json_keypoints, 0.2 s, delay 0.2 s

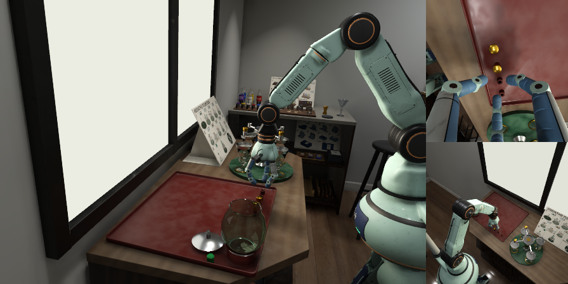R 437 27 98, -1 0 -100, 76 -65 0, 39, tips 0 -27 147, 24 14 147, -24 14 146. Base. Camera 352 1048 562, 25 -92 -31, -96 -27 4
{"arm": {"points": [437.7, 27.2, 217.8, 414.6, 45.9, 97.8, 459.5, 7.7, 97.7], "thumb": [0.0, -27.5, 146.6], "index": [23.5, 13.7, 146.5], "middle": [-24.0, 13.9, 146.3]}, "base": [0.0, 0.0, 0.000]}

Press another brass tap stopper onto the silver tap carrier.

{"arm": {"points": [439.0, 39.5, 185.8, 416.5, 58.8, 65.9, 461.3, 20.8, 65.7], "index": [22.9, 13.3, 146.5], "middle": [-24.1, 14.0, 146.3]}, "base": [0.1, 0.2, 0.000]}
